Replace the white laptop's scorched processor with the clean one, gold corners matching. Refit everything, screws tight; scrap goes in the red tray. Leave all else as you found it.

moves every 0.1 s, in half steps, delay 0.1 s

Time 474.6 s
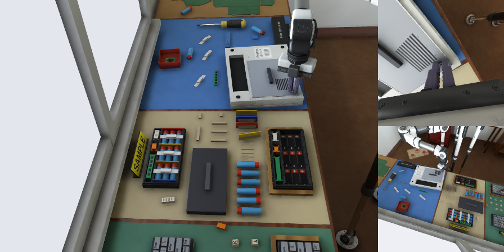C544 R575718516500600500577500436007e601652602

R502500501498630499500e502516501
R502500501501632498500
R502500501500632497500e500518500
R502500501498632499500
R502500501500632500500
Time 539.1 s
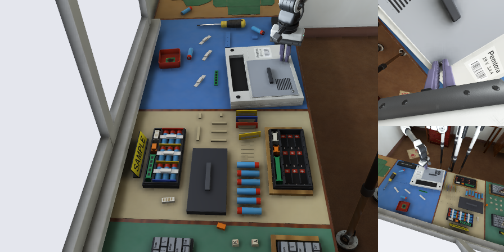C544 R576719562500600500412500548008e641643622

hold
hold
R500500500500500500510
R500500500500500500507
hold
hold
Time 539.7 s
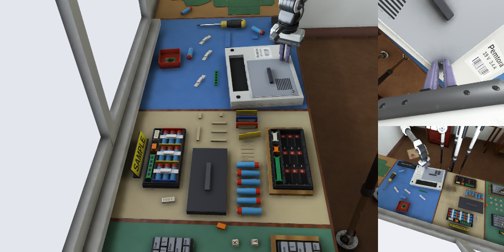C544 R576719562500600500414500550018e641643622

R500496500
R500486500
R500478500
R500484500
R500494500
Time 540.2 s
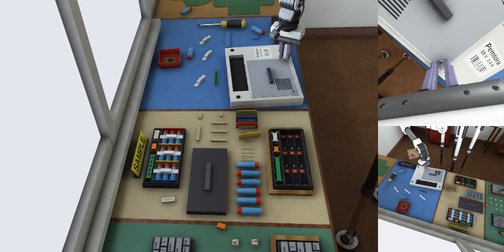C544 R576716562500600500414500550015e641642621

hold
hold
R503494527500494500540
R507488556500486500540
R512490590500480500540
R515496608500478500540
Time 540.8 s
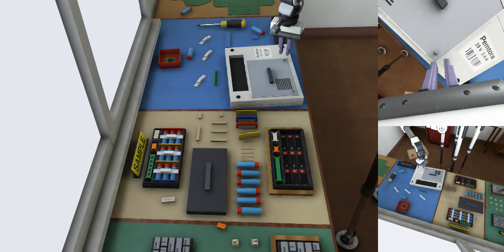C544 R577714571500600500410500543026e649641623

R517500621500478500540
R516500622501476498540
R516500622501476498528
R517502621501476498500e555510497
R519502622500478500500e549514498
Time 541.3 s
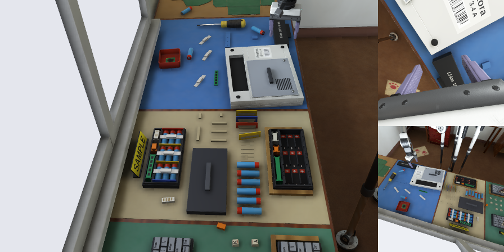C544 R581714601500600500403500524083e667642623

R517504618500476500500e538514499
R513516601502478501500e524514500
R510536577503482500500e513522501
R505540544503488500500
R501534517
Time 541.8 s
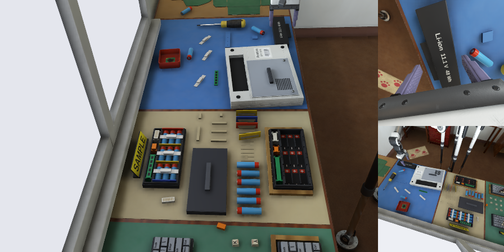C544 R584719624500600500400500508083e673646623

R500518500
R500506500500500500500
hold
R500500500
hold
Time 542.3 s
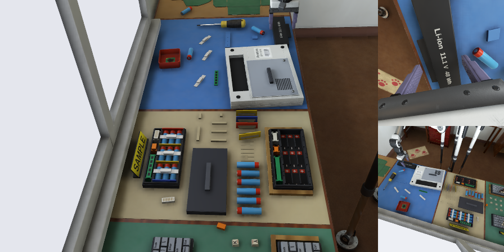C544 R584722624500600500400500507083e672647623

R498504499
R498510499500502500500
R500514497
R500516497
R500512500
hold
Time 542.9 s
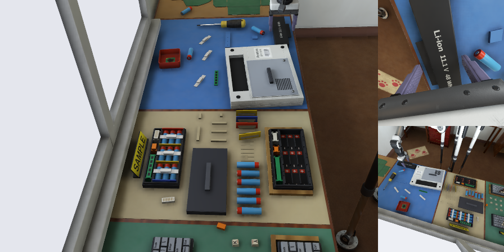C544 R584724623500600500400500508083e672649623

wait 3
R500500500500500500460
R500500500500500500460
R500500500500500500460
hold
R500500500500500500460
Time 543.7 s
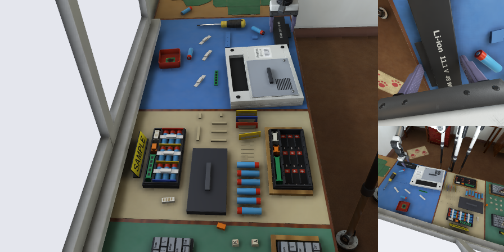C544 R584725624500600500400500508070e672649623

R500500500500500500490
R500498500500500500490
R500492500500500500490
R500480500
R500466500
R497452495
R484434478
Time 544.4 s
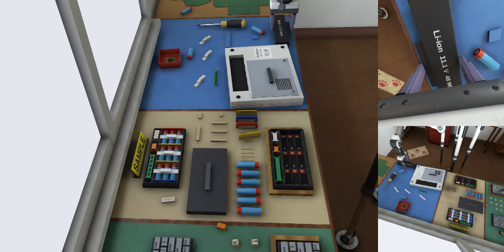C544 R584721624500600500400500508070e672646623

R469424457500498500500
R449444427500496500500
R437472405
R429492393500496500500
R427496392
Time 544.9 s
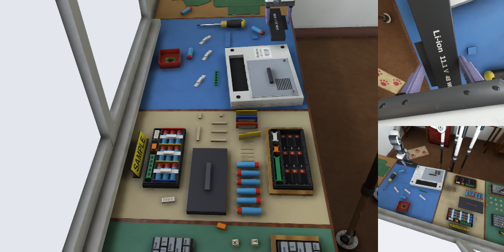C544 R574709608500600500400500507070e658640623

R427498392499496502500
R428498390e400508487
R428498390
R427498392500498500500
R427498392500496500500
